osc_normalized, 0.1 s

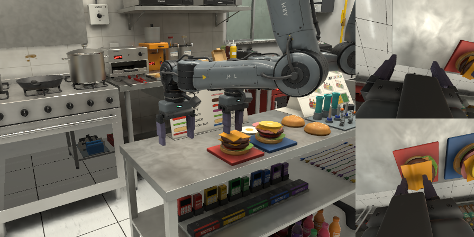R 277 106 902, 0 0 -100, -1 -100 0, 41. L 284 329 916, 0 0 -100, 1 -100 0, 94. Base. Camera -453 735 1246, 83 -46 -30, -50 -87 -3

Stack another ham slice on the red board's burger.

[0.026, -0.056, 0.059, 0.001, -0.001, 0.011, 0.19, 0.000, 0.000, 0.000, 0.000, 0.000, 0.000, -1.00, 0.000, 0.000, 0.000]
